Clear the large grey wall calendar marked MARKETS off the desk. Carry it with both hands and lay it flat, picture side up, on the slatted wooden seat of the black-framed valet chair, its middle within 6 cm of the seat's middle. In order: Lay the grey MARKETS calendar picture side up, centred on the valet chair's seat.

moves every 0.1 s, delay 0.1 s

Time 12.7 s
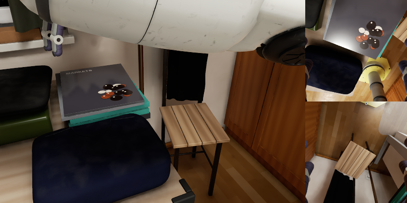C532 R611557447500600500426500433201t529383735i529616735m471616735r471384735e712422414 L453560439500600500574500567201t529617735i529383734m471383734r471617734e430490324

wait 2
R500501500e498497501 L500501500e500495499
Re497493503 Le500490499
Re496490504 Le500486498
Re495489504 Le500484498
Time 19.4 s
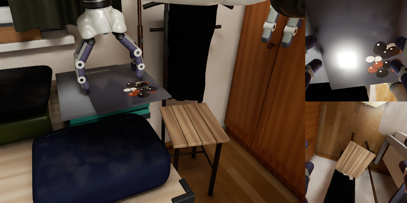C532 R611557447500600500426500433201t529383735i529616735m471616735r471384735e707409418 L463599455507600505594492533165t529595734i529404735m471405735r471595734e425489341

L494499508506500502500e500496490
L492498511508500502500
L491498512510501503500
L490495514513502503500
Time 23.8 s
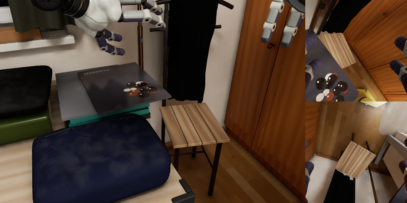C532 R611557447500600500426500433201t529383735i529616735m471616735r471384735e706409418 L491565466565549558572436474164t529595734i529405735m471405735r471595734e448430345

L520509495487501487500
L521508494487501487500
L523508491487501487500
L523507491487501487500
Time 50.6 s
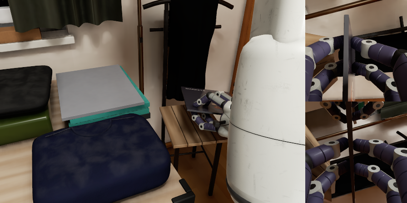C532 R599658490405489530517404520004t529475735i529504723m471505723r471475735e727629365 L554649481447515584512404524002t530498726i529470736m471472736r471500722e546627306

R509533516495503495500 L508542521496503494500
R507531514497502495500 L507538517496502495500
R506527511498501497500 L506531512497501496500
R504524509498500498500 L505527508
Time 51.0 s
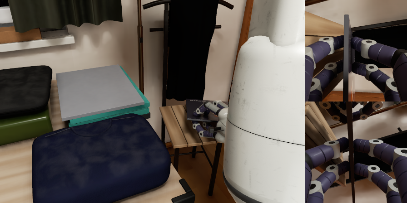C532 R603673497406497534512404525004t529475735i529504723m471505723r471475735e726627371 L557667489452523585507405529002t530498726i529470736m471472736r471500722e548629314

R503519507 L504521505
R501513505499500499500 L503515503499500499500
R500507502 L501509501
hold
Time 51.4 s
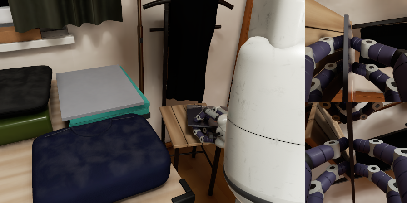C532 R605680499406498533511404526004t529475735i529504723m471505723r471475735e724626376 L558675491451524584505405531002t530498726i529470736m471472736r471501722e549630317

hold
hold
L501500499t500492495i500505499m500504499r500493496
L501501499t500497499i500502500m500501500r500497499
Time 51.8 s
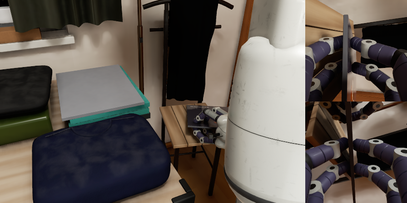C532 R605681499406499533510404526004t529475735i529504723m471505723r471475735e724626376 L558676491452525584504405531002t530498726i529470736m471472736r471501722e549630317

L500502497t500501500i500499500m500499500r500501500
L500501494t500504500i500498499m500497499r500503500
L502498486t500505500i500496499m500495499r500505500
L504495477t500525504i500486499m500486499r500527507
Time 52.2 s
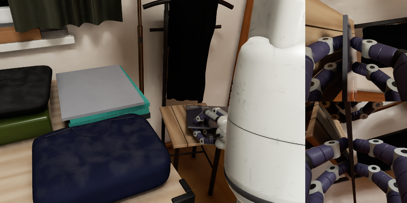C532 R604680499406499533510404526004t529475735i529504723m471506724r471476735e724626376 L559676490452525584505405531007t530501726i529468736m471470735r471504723e549629314

L506493468t500531506i500488499m500489499r500540510
L506490463t500528506i500496499m500495500r500532509
L508488456t500515504i500503500m500501500r500512505
R500501500 L507484454500499501500i500504500
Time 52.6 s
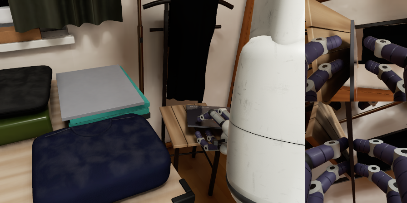C532 R604680499406499533510404526004t529475735i529504723m471505724r471476735e724626376 L561673475452526584504405531050t530534733i529458735m471459735r471540733e547625300

R500505499502501500500 L501472462498499501500t500503501
R500509497505501500500 L494461474496499501500r500499500
R499513495508500499500 L491457483495499501500e500490479
R499517495509500499500 L490459488495499502500
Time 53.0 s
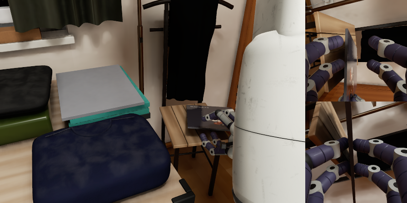C532 R605683499406498533510403521004t529475735i529504723m471505724r471476735e722625377 L561660460453530583505407537052t530538735i529460735m471461735r471538734e546619286

R499520496509501499500 L490464492496499502500
R499519496509501499500 L492473494497499502500
R498517497509500498500 L495483497
R499515499507500498500
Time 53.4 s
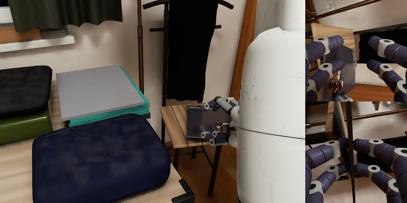C532 R604691496406494533509401507004t529475735i529504723m471505724r471476735e715622384 L558646456452536580506410544052t530538735i529461735m471461735r471538734e547617282

R499511500505500499500
R499508500503500499500
R500504500
L500499500
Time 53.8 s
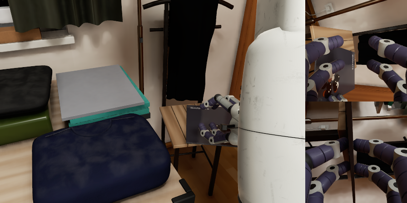C532 R604696496406493533507400499004t529475735i529504723m471505724r471476735e712619389 L558646456451535580507410543052t530538735i529461735m471461735r471538734e547618283

hold
hold
hold
R500499500
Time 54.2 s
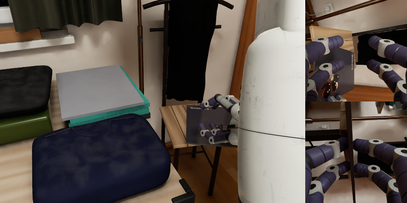C532 R604696496406493533507400500004t529475735i529504723m471505724r471476735e712620389 L558646456451534580507410543052t530538735i529461735m471461735r471538734e547618283

R499498501501499500500e495499501
R499497502e492498501
R499497502501500501500e490498500
R500497502e489498500
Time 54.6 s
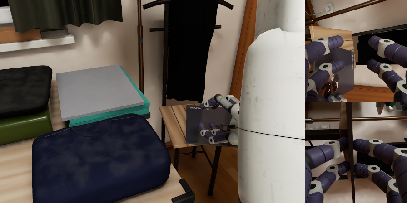C532 R604695497405493532507400498004t529475735i529505723m471505724r471475735e710619389 L558646456451534580507410543052t530538735i529461735m471461735r471538734e547618283

Re489498499
R500499500e489498499
R500501499e489497498
R500502498499500500500e490498498
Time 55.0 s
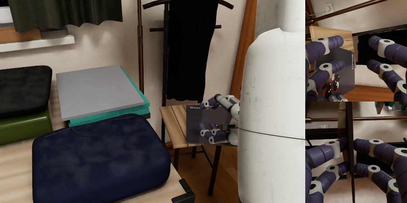C532 R604695497405493532507400498004t529475735i529505723m471505724r471475735e705619388 L558646456451534580507410543052t530538735i529461735m471461735r471538734e547618283

R499501498e493498498
R499501498e497499500
Re498499501
hold
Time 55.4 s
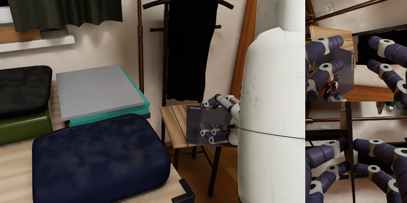C532 R604696496405494532506400499004t529475735i529505723m471505724r471476734e703619387 L558646456451534580507410543052t530538735i529461735m471461735r471538734e547618283

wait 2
R500500500t500499500i500496498m500496498r500501500
R501500500500500500500t500499500i500499500m500499500r500501500
R502499499500500498500t500498500i500502500m500502500r500498500
R502498499500500496500t500497500i500504501m500504501r500497500
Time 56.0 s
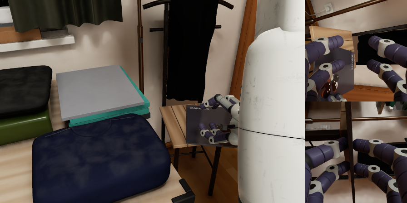C532 R604696496405494532506400499006t529473735i529505724m471506724r471474735e703620385 L558646456451534580507410543052t530538735i529461735m471461735r471538734e547618283

R504498500499500495500t500491500i500516504m500516504r500490499
R505498502498500493500t500490499i500524507m500523507r500488499
R507498504497500491500t500493500i500523508m500522508r500491500
R507497505497501491500t500497500i500516506m500516506r500496500
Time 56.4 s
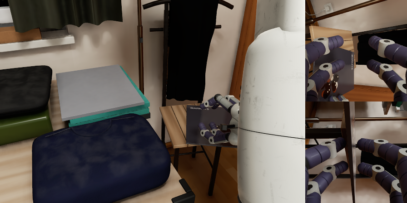C532 R606696497405507531493400502039t529463734i529527731m471527731r471463734e705624375 L558646456451534580507410543052t530538735i529461735m471461735r471538734e547618283

R508498505497501490500i500509503m500509503
R507498504497500490500i500505502m500505502
R507498506497500490500i500503501m500503501
R507499506497500490500
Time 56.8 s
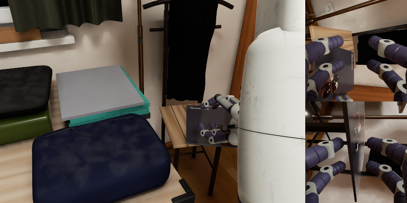C532 R609695499407522531479402507048t529462735i529536734m471536734r471462734e710627368 L558646456451534580507410543052t530538735i529461735m471461735r471538734e547618283

R507497506497500490500
R507497506497500489500m500501500
R507496509497500490500
R507494515497500491500i500501500e504498511
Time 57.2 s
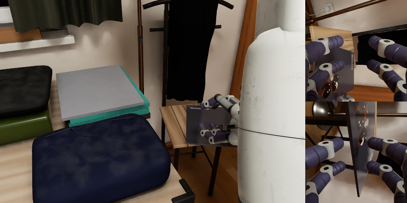C532 R612695501413539529463408512049t529462735i529537734m471537734r471462734e714627368 L558646456451534580507410543052t530538735i529461735m471461735r471538734e547618283

R508491523498500494500
R504487528499500497500
R498488527
R489490523500500499500
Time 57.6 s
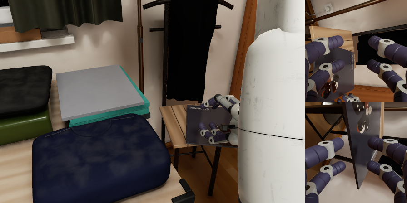C532 R615691512416546529456411515050t529462735i529538734m471538734r471462734e715624378 L558646456451534580507410543052t530538735i529461735m471461735r471538734e547618283

R478494515500500499500
R470498509
R467500504
R469499504
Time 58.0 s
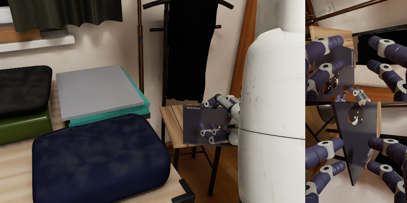C532 R605689518416546527456411515051t529461735i529538734m471538734r471462734e708620386 L558646456451534580507410543052t530538735i529461735m471461735r471538734e547618283

R476500503t500501499
R481500502
R491500501t500502500
hold
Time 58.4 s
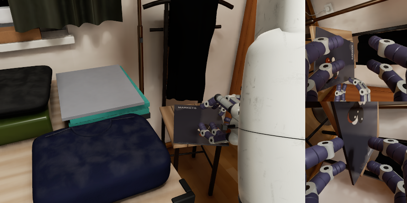C532 R595689519416547528456412515050t529462734i529538734m471538734r471462734e704618388 L558646456451534580507410543052t530538735i529461735m471461735r471538734e547618283

hold
hold
R502491499500501500500e498502494
R505482499e501504489
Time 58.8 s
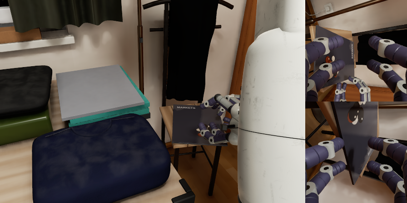C532 R595689519416547528455412515049t529463735i529538734m471538734r471462734e704619387 L558646456451534580507410543052t530538735i529461735m471461735r471538734e547618283

R504472499500502499500e502506488
R500467500499503499500t500499500
R495460501499504499500e506505491
R492454501500505499500e510504494
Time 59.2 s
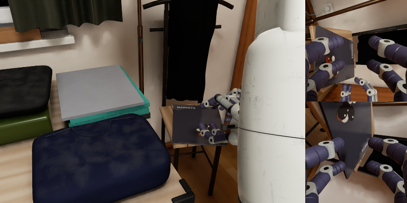C532 R597677519419549532455413518049t529463735i529538734m471538734r471462734e705622381 L558646456451534580507410543052t530538735i529461735m471461735r471538734e547618283

R491456500500505500500e503502495
R490460500500504500500e503501499
R490467501500503500500e508500505
R493474501500502500500e505499505
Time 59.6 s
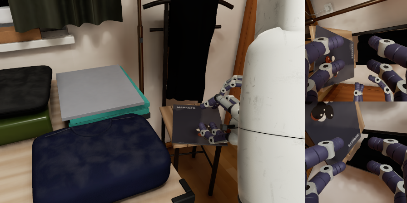C532 R593658519423551538454414522050t529462735i529538734m471538734r471462734e707622381 L558646456451534580507410543052t530538735i529461735m471461735r471538734e547618283

R495485500500501501500e501499502
hold
hold
R501500500
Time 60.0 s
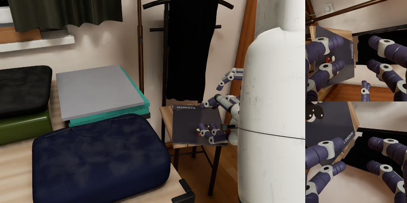C532 R591653519423551539454414523050t529462735i529538734m471538734r471462734e707622381 L558646456451534580507410543052t530538735i529461735m471461735r471538734e547618283

hold
hold
hold
hold
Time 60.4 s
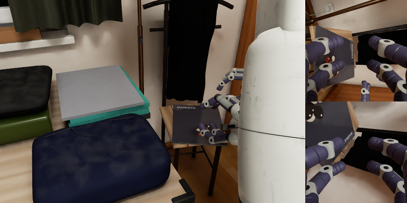C532 R592653519423551539455414523050t529462735i529538734m471538734r471462734e707622381 L558646456451534580507410543052t530538735i529461735m471461735r471538734e547617283

hold
hold
hold
hold
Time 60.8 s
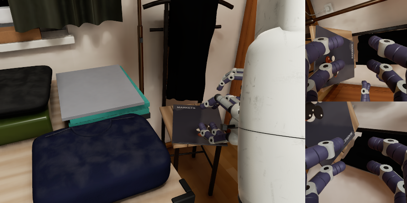C532 R591653519423551539455414523050t529462735i529538734m471538734r471462734e707622381 L558646456451534580507410543052t530538735i529461735m471461735r471538734e547617283

hold
hold
hold
hold
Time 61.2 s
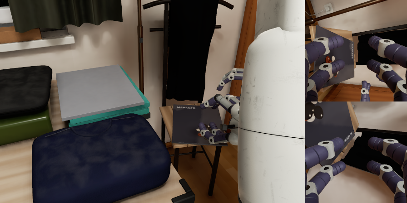C532 R592653519423551539455414523050t529462735i529538734m471538734r471462734e707622381 L558646456451534580507410543052t530538735i529461735m471461735r471538734e547617283

done
